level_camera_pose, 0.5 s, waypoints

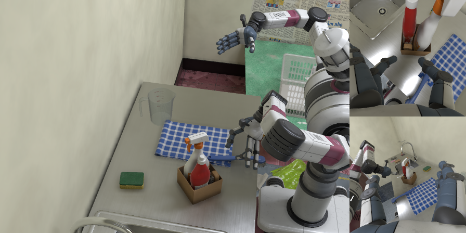R 275 931 1489, -50 7 -86, -83 24 50, 126, tips 0 -75 145, 23 74 147, 0 74 147, -23 74 147. L 247 1123 1082, -57 77 -30, -46 0 89, 47, tips 0 33 145, 23 -100 131, 0 -32 147, -23 -103 129. Camera 1317, 1 66 75, 100 -2 0
R569733622450507414417524550126t500500500i500500500m500500500r500500500 L562781521443577470454500589047t500500500i500500500m500500500r500500500

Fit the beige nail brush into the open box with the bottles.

L566774523444577470453500588047t500501500i500497497m500499500
